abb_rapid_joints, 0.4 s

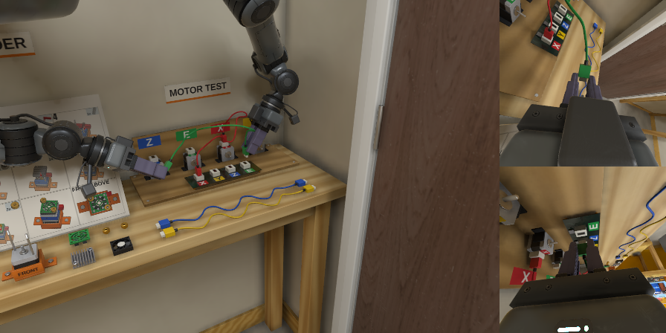R joints 69 18 -129 26 -60 60 -21, 510 -289 75, -34 43 -84, -78 -62 -1, 19. L joints -19 14 -45 107 -13 -26 23, 266 -120 109, 40 -76 -51, -66 -63 42, 19. Torso joints 746. Base. Camera -428 -457 479, 88 16 -44, 16 -99 -2
T_ROB_R: MoveAbsJ [69.3,18.3,-129.4,26.5,-59.6,59.5,-21.0], vmax, fine, tool0;
T_ROB_R: g_MoveTo 18.8;
T_ROB_L: MoveAbsJ [-18.6,14.3,-44.8,106.7,-13.1,-25.6,23.5], vmax, fine, tool0;
T_ROB_L: g_MoveTo 18.8;
Set_torso [746.2];
Set_base [0.0,0.0,0.0];

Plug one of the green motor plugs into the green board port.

T_ROB_R: MoveAbsJ [67.5,15.7,-134.7,22.6,-54.5,65.6,-16.8], vmax, fine, tool0;
T_ROB_R: g_MoveTo 0.0;
T_ROB_L: MoveAbsJ [-18.6,14.3,-44.7,106.7,-13.1,-25.5,23.5], vmax, fine, tool0;
T_ROB_L: g_MoveTo 0.0;
Set_base [-0.1,-0.1,0.0];
